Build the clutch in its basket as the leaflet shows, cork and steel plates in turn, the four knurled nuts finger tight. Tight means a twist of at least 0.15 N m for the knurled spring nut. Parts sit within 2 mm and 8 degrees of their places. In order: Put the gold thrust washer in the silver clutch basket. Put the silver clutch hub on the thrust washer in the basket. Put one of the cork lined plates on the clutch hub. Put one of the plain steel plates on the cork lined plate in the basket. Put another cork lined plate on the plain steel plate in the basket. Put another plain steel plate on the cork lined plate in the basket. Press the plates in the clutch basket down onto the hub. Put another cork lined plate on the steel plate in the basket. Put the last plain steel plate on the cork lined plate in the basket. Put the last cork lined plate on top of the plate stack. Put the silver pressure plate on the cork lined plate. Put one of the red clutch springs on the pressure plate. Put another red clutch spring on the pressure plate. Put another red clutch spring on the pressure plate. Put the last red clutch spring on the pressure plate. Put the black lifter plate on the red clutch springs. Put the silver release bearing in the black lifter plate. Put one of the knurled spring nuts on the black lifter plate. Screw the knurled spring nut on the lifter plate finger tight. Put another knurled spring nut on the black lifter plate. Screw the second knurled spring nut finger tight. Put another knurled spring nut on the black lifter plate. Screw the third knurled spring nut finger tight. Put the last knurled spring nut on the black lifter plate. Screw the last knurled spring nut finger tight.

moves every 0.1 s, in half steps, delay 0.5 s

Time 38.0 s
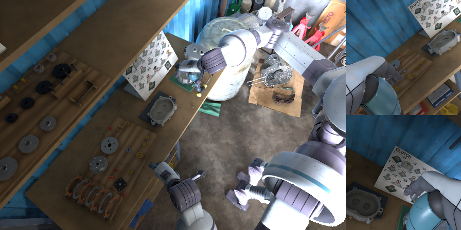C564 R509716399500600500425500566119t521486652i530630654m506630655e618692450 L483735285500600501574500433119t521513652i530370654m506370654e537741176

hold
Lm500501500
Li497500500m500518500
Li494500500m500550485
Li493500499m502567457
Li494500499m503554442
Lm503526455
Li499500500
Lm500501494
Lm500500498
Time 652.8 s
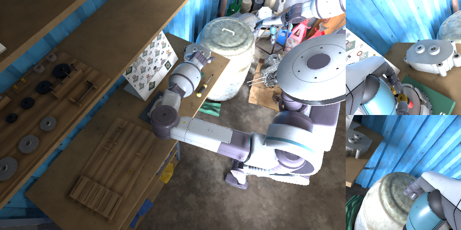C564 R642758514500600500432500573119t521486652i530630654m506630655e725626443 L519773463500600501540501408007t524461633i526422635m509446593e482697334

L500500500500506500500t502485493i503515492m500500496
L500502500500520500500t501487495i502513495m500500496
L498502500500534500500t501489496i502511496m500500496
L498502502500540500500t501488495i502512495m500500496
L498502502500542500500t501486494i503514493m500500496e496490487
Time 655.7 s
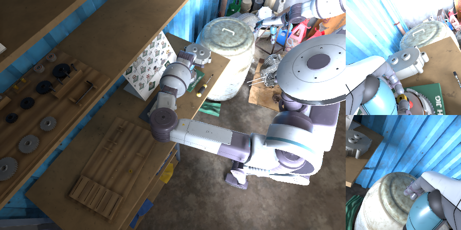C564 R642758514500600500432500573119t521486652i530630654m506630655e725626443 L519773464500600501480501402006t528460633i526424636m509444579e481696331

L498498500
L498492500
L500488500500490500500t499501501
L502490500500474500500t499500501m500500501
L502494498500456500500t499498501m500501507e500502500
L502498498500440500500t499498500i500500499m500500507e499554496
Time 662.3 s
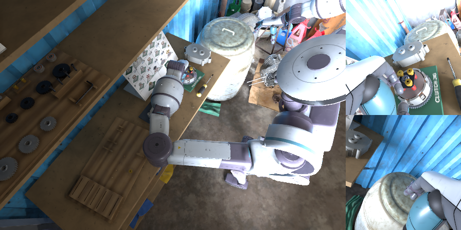C564 R642758514500600500432500573119t521486652i530630654m506630655e725625443 L504763439500600501483501401010t525463633i526420636m509446591e476698305

L441502399498496498500e521502403
L441502401500496498500e525502404
L443502399500496498500e529504405
L441500399498496500500e531502415
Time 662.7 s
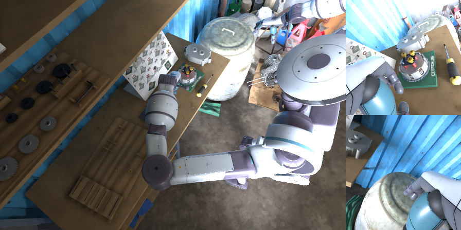C564 R642758514500600500432500573119t521486652i530630654m506630655e725625443 L493763421500600501487501401010t525463633i526420636m509446592e477698282

L441500399498496500500e534502417
L441502401498494500500e536504420
L441504401e536502428
L441500401500496500500e538498430
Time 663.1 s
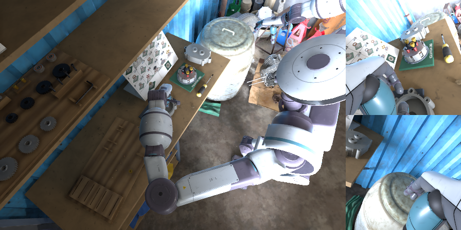C564 R642758514500600500432500573119t521486652i530630654m506630655e725625443 L480763398500600501490501401010t525463633i526420636m509446592e481698261

L443504399500496498500e539502434
L441502399498496498500e538502440
L441502399498496500500e537500446
L443502401498494500500e537500448
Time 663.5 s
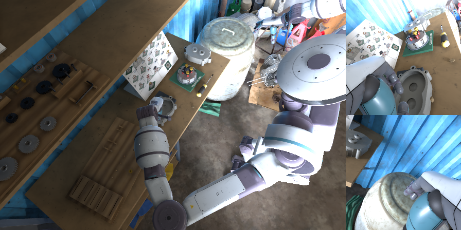C564 R642758514500600500432500573119t521486652i530630654m506630655e725626443 L467763377500600501494501400010t525463633i526420636m509446592e488699243

L443504401e536502453
L441506401498494500500e531500460
L441510401500494500500e530500464
L441514401500494500500e525502471
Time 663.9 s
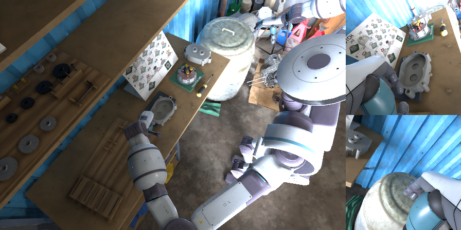C564 R642758514500600500432500573119t521486652i530630654m506630655e725625443 L457764358500600501496501400010t525463633i526420636m509446592e496700229

L441516401498494500500e527502471
L444524403498494500500e520502478
L446530404498494500500
L449544412
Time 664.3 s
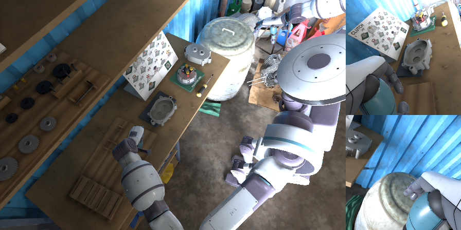C564 R642758514500600500432500573119t521486652i530630654m506630655e725626443 L445764338500600501499501400010t525463633i526420636m509446592e504700219

L455556423500496500500
L469560451
L485554474498498500500
L495532493
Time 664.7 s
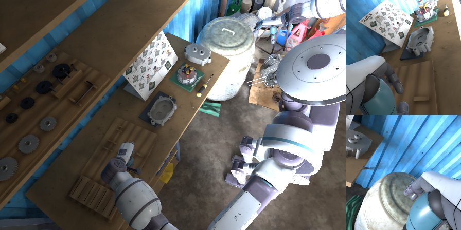C564 R642758514500600500432500573119t521486652i530630654m506630655e725625443 L431769315500600501504501400010t525463633i526420636m509446592e509700213

hold
hold
L502500500
L502504500t499501500i499498499
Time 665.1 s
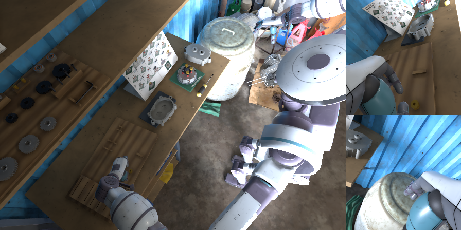C564 R642758514500600500432500573119t521486652i530630654m506630655e725625443 L423780301501600501506501400010t525463633i526420636m509446592e511703211

L507516503t499503500i499496499
L512530508
L512536508i500498500
L509532506
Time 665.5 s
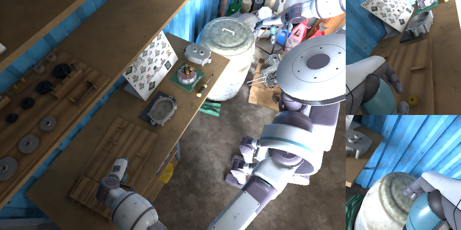C564 R642758514500600500432500573119t521486652i530630654m506630655e725625443 L423782300500600500507500400010t525463633i526420636m509446592e510704212

L506528501
L502524500e498500502
L500516500
hold
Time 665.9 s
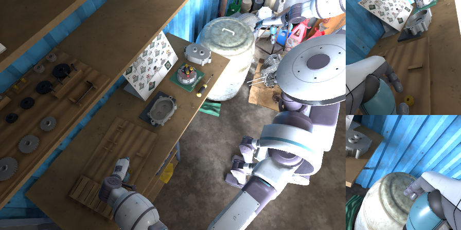C564 R642758514500600500432500573119t521486652i530630654m506630655e725625443 L424787301500600500507500400014t524466633i526417635m509446592e511705212

hold
hold
Lt500499500i500501500
Lt500496500i500505500
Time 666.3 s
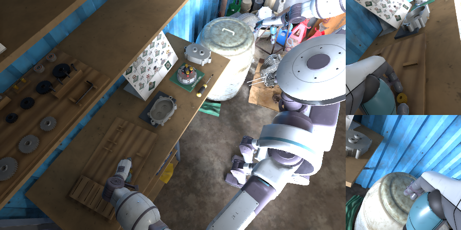C564 R642758514500600500432500573119t521486652i530630654m506630655e725625443 L425792302500600500507500400014t524466633i526417635m509446592e510706212

L498498500
Li500505500
L500498500t500498500i500505500
Li500505500
Lt500498500i500505500
Lt500501500i500501500
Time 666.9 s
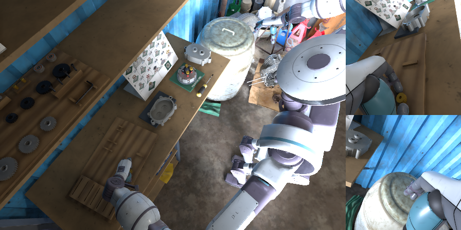C564 R642758514500600500432500573119t521486652i530630654m506630655e725625443 L425793302500600500507500400013t524465633i526418635m509446592e510706212

Lt501498499i501502498m500500498
Lt501496498i501504497m500501496
Lt501494497i501505497
L500494500t501493498i501506498m500500496
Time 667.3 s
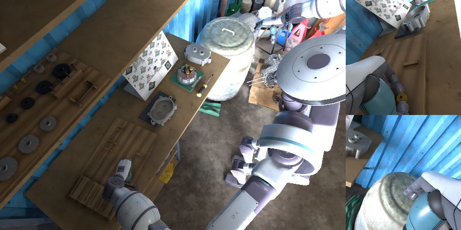C564 R642758514500600500432500573119t521486652i530630654m506630655e725625443 L425792302500600500507500400007t524462633i526424635m509446592e510706212

L500488500m500500496
L500480500i501506498m500500496
L500476500i501507498m500500496
L500472500m500500496
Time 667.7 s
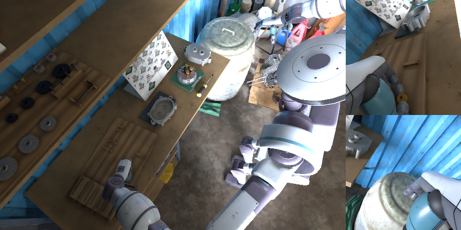C564 R642758514500600500432500573119t521486652i530630654m506630655e725625443 L425792302500600500507500400006t524462633i527426635m509446591e510706212

L500472500
L500480500m500500497
hold
Lm500499498
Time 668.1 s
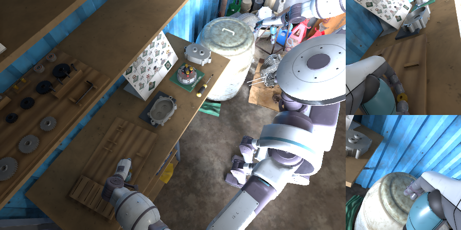C564 R642758514500600500432500573119t521486652i530630654m506630655e725625443 L425791302500600500507500400004t525461632i527426635m509446586e510706212

hold
L500496502
L503478506m500499499
L506456513500498500500
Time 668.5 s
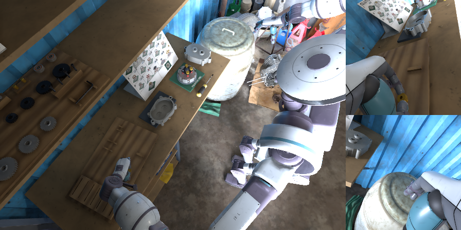C564 R642758514500600500432500573119t521486652i530630654m506630655e725625443 L425785302500600500507500400004t525461633i527426636m509446582e511704211

L516438534
L529434558e496482503
L537440581e491480508
L543452592e484486515
L547468599e478492522
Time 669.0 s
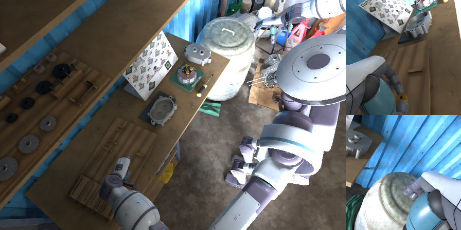C564 R642758514500600500432500573119t521486652i530630654m506630655e725625443 L425782302500600500507500400005t525461633i527426636m509445579e511704211

L547474601502498500500
L551484600
L551486602
L551492602500500500500e465498543
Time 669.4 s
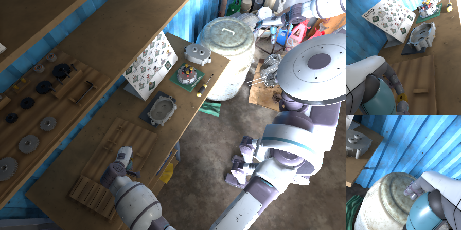C564 R642758514500600500432500573119t521486652i530630654m506630655e725626443 L432769315500600500508500400005t525461633i527426636m509444579e511701211

L550494605500498500500e464492545
L550496605e462492550
L551498602e460498558
L549498603e462498558
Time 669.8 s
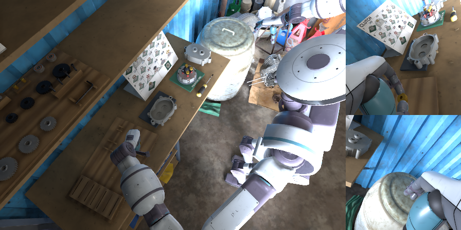C564 R642758514500600500432500573119t521486652i530630654m506630655e725625443 L442765336500600501509500400005t525461633i527426636m509444579e506700217

L549500603e461498564
L552500604e462498568
L552498604500498500500e461498576
L551500602e463498578
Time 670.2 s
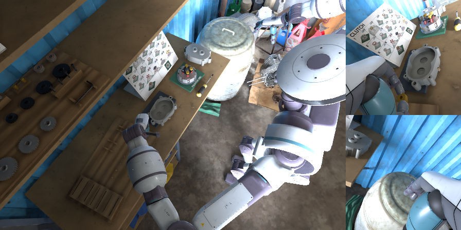C564 R642758514500600500432500573119t521486652i530630654m506630655e725626443 L453763358500600500510500400005t525461633i527426636m509444579e498699227

L549500603e465500586
L549498603502500502500e469496585
L552500604e471498589
L551500602e474498594
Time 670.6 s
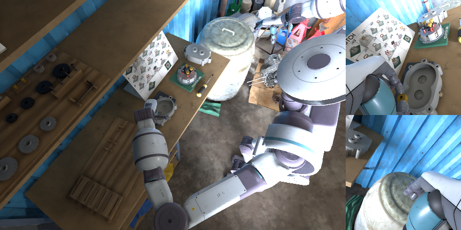C564 R642758514500600500432500573119t521486652i530630654m506630655e725626443 L463763379500600500510500400005t525461633i527426636m509444579e489698241

L551500602500498500500e478500600
L549500603e482500601
L550500605e486502604
L549502603502498502500e492502601
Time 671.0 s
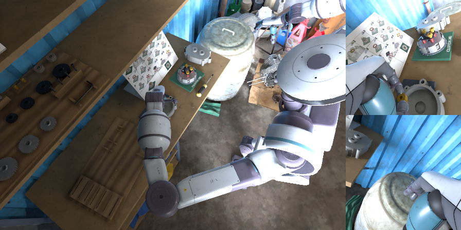C564 R642758514500600500432500573119t521486652i530630654m506630655e725626443 L473763400500600500511500401005t525461633i527426636m509444579e482698259

L551504602e497504604
L551504602e501504606
L551508602e505508607
L547510601e511508606
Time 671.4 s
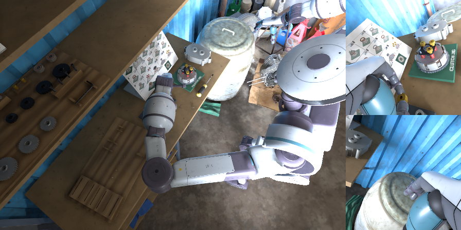C564 R642758514500600500432500573119t521486652i530630654m506630655e725626443 L484763422501600500511499401005t525461633i527426636m509444579e477697280

L546516595e516512599
L536520575
L525524550502498502500
L510518523
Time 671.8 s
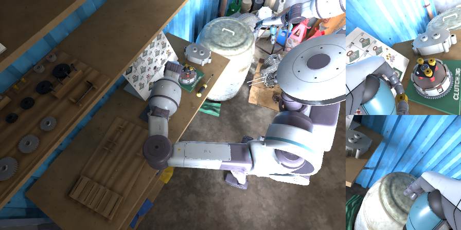C564 R642758514500600500432500573119t521486652i530630654m506630655e725626443 L495764443501600500512500401005t525461633i527426636m509444579e476698302

L503506506
hold
hold
L500506498
